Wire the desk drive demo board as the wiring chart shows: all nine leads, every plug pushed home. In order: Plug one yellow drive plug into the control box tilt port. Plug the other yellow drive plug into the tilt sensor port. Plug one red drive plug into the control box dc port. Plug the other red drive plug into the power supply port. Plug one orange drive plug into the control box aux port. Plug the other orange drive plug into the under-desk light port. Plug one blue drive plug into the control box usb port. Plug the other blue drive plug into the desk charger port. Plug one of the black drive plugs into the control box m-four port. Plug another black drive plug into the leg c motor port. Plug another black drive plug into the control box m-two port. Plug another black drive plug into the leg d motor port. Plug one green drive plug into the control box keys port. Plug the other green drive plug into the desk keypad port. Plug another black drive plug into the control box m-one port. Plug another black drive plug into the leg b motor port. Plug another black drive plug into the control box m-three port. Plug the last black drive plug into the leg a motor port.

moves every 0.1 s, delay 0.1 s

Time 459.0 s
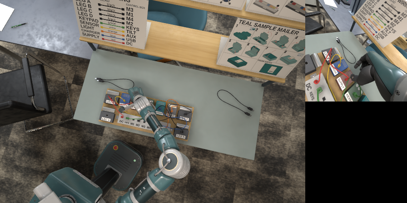C581 R464781297486598489468506595011t515528625i515565625m506543575r490540566l479539560e514690218

R491501523495526519500
R489500526498525519500
R489500526499522517500e490510511
R493500517500513510500e492505508
R496500506
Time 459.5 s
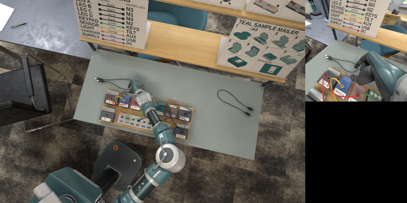C581 R458781311448585497513511599011t515528625i515565625m506543575r490540566l479539560e511698222

R499500499501501500500
R498499498
R498499499500500500500
hold
hold
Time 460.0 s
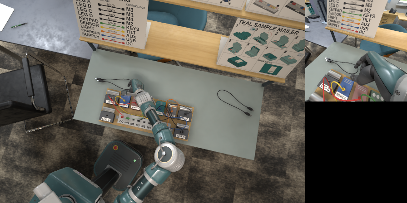C581 R458781312447585499514510598011t515528625i515565625m506543575r490540566l479539560e510697223

hold
hold
R498500499
R498500498
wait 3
B500501500
B499508500
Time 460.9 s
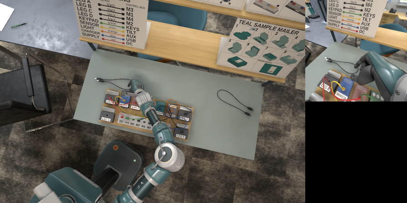C581 R458781312447585499514510598011t515528625i515565625m506543575r490540566l479539560e510697223

B498520500
B497535501
B497547501
B496555501
B496556501
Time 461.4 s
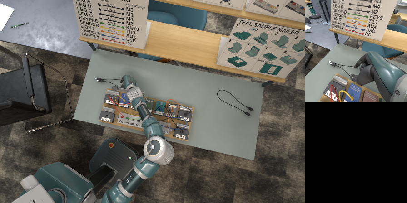C581 R444781319447585499514510598011t515528625i515565625m506543575r490540566l479539560e498697230

B496553501
B496544500
B497532500
B498517500
hold
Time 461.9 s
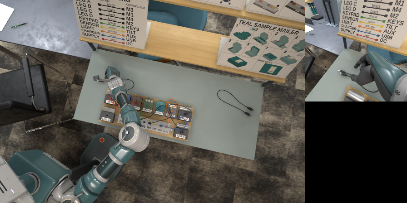C581 R423781330447585498514511598011t515528625i515565625m506543575r490540566l479539560e476697241

hold
hold
hold
hold
hold
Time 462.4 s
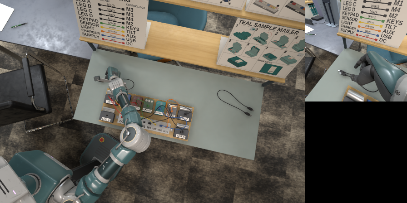C581 R423781330447585499514510598011t515528625i515565625m506543575r490540566l479539560e475697241

hold
hold
hold
hold
R498518499
